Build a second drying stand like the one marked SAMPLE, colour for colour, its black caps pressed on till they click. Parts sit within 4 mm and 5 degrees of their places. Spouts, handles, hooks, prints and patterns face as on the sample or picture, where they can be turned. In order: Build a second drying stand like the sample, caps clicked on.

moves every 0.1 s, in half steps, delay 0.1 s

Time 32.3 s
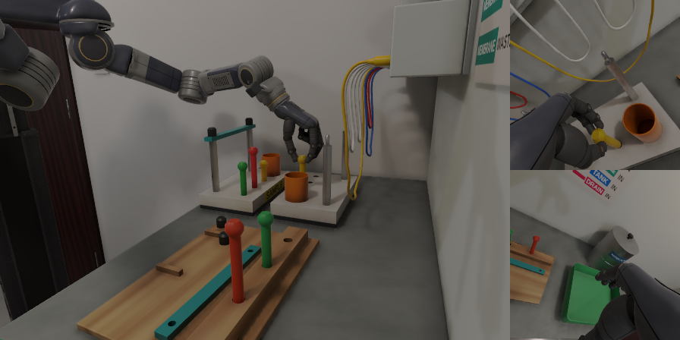C516 R419497342500600500571500429096t515488623i521606624m504606625r487607622l472604602e391499411 L526551448502600498406503534016t515469624i524438625m506437625r490458556l478458551e450507519

L497508500
hold
hold
hold
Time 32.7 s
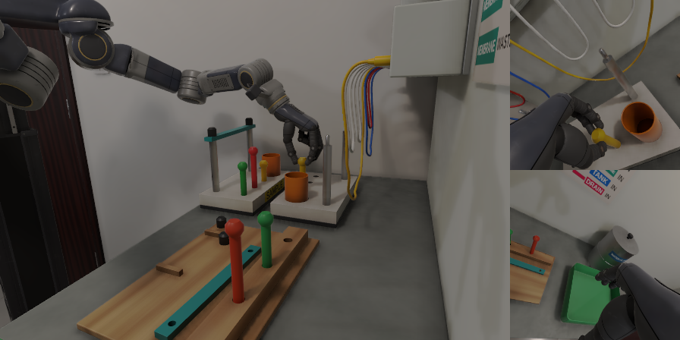C516 R418497342500600500571500429096t515488623i521606624m504606625r487607622l472604602e391499411 L526552448503600498406503533016t515469624i524438625m506437625r490458556l478458551e450508518

L497506500t501476491i498512495m500511495r500499501l501500501
L497508500t503464483i497519492m499518492
L496516499t504462481i497519492m499519491r500499500
L496522499i496519492
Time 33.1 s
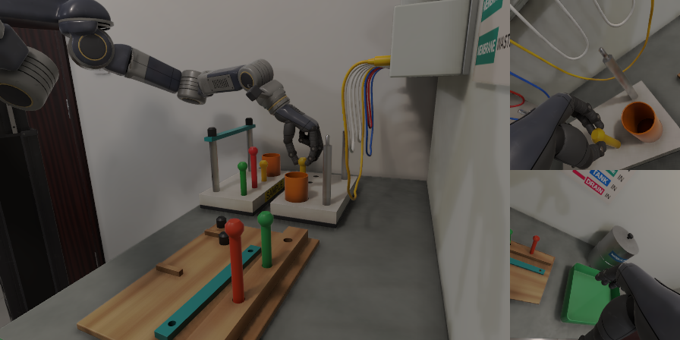C516 R418497342500600500571500429096t515488623i521606624m504606625r487607622l472604602e391499411 L527553448503600498406503533014t514467624i525439625m506438625r490457557l478458552e450508518

L496528499l500500499
L496534502
L497538500
L497536500
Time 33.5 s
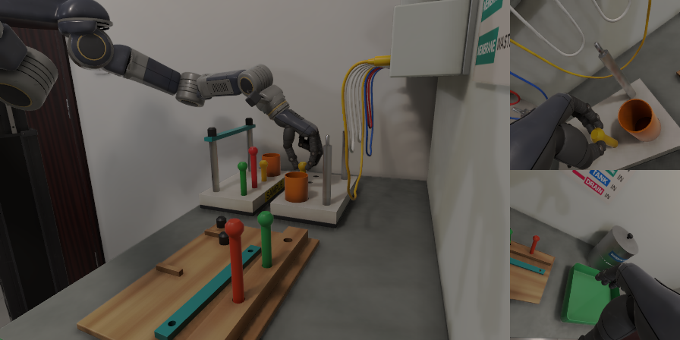C516 R418497342500600500571500429096t515488623i521606624m504606625r487607622l472604602e391499411 L527556448503600498406504534014t515467624i523438625m507437625r490457556l478458551e449510518

hold
hold
L496514502
hold
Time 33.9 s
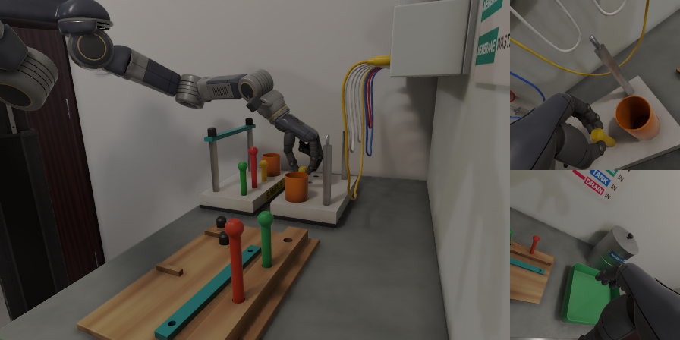C516 R418497342500600500571500429096t515488623i521606624m504606625r487607622l472604602e391499411 L527558448503600498406503534014t515467624i523438625m507437625r490457556l478458551e449511517

hold
L496518502
L497522500
L494522501t506462481i497519493
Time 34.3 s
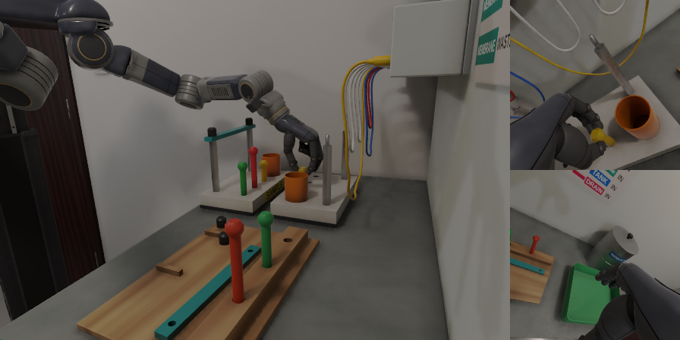C516 R418497342500600500571500429096t515488623i521606624m504606625r487607622l472604602e391499411 L527559448503600498406504534014t514467624i523438625m507438625r490457556l478458551e449511517

hold
L497522500500500503500
hold
L497520500t504471488i498515495m499515494
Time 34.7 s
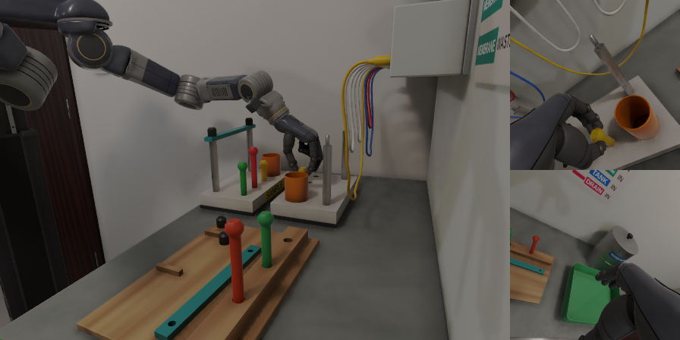C516 R418497342500600500571500429096t515488623i521606624m504606625r487607622l472604602e391499411 L527559448503600498406504534014t515467624i523438625m507437625r490457556l478458551e449512517

L497510500t501490497i500505498m500505498
L497500500t500501500i500499500m500499500e503492502
L497498500t500502500i499498500m500498500
L494494501t500502500i499497500m500497500
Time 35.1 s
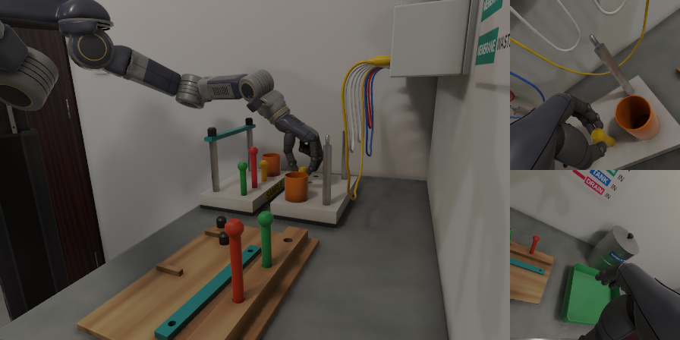C516 R419497342499600500571500429096t515488623i521606624m504606625r487607622l472604602e391499411 L527558448502600498406503534019t515470624i523437625m507436625r490457556l478458551e449510518

L494478501t500503500i500495500m500496500
L494458498500502500500t500506500i500494500m500495500r500501502l500501501
L487442481500504500500t500507500i501493500m500494500r500500504l501502505
L477436460500504500500i501497500m500496500r500501504l500502504e524466487
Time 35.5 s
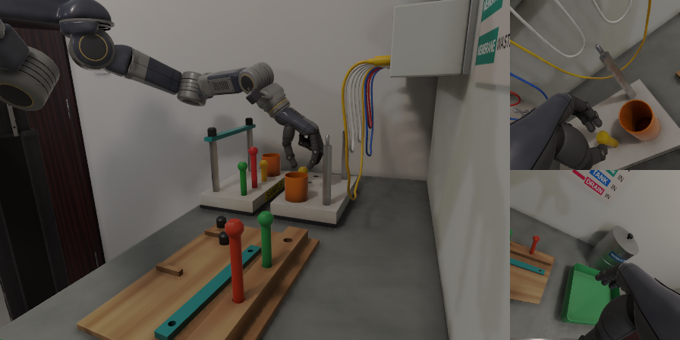C516 R419497342500600500571500429096t515488623i521606624m504606625r487607622l472604602e391499411 L526551447502600498406503535030t514475624i523430625m507430625r490458558l478459552e451507518

L467446436500504500500r500503504l501502504
L458456417500506500500r500502504l501502503
L452468408502508501500r500502504l501501503
L450474407502508501500r500500502e532482444
